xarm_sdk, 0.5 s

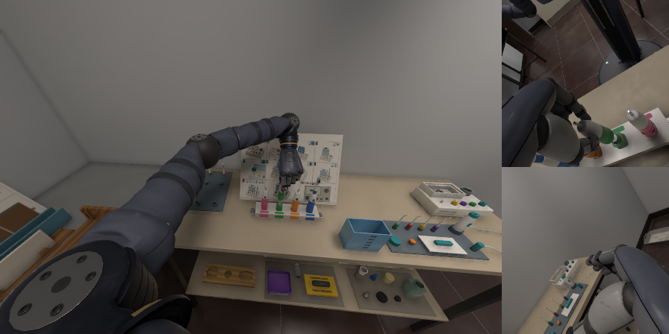R 338 -470 290, 71 67 -21, 69 -72 3, 96, tips 15 -12 123, 21 106 124, 4 106 125, -13 107 122, -28 104 102. L 556 222 151, -1 0 -100, 81 58 0, 8, tips 15 -31 124, 15 -63 125, 7 -45 62, -10 -42 56, -22 -42 51. Base. Head 36 36. Camera 121 51 565, 66 47 -59, 58 -81 0
right.set_servo_cartesian([338.5, -470.1, 290.1, 171.4, -77.5, 52.4])
right.set_gripper_position(850)
right.move_thumb(14.9, -12.0, 123.1)
right.move_index(21.1, 105.6, 124.2)
right.move_middle(3.9, 106.3, 125.3)
right.move_ring(-12.6, 106.7, 121.6)
right.move_little(-28.1, 104.4, 102.2)
left.set_servo_cartesian([556.5, 221.9, 151.0, -179.7, -0.4, 125.7])
left.set_gripper_position(73)
left.move_thumb(15.3, -30.8, 124.0)
left.move_index(15.2, -62.8, 125.3)
left.move_middle(6.9, -45.2, 62.4)
left.move_ring(-10.4, -42.1, 56.0)
left.move_little(-21.9, -41.8, 51.3)
base.move(0.0, 0.0, 0.0)
head.move(35.6, 35.9)

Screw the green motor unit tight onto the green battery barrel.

right.set_servo_cartesian([338.4, -470.6, 289.8, 171.4, -77.6, 52.3])
left.set_servo_cartesian([556.8, 221.9, 132.4, -179.8, -0.2, 126.0])
left.set_gripper_position(0)
left.move_thumb(16.5, -47.3, 119.1)
left.move_index(18.2, -47.5, 119.7)
left.move_middle(6.9, -45.3, 62.4)
left.move_ring(-10.6, -42.4, 55.8)
left.move_little(-21.5, -41.7, 51.2)
head.move(35.5, 35.9)
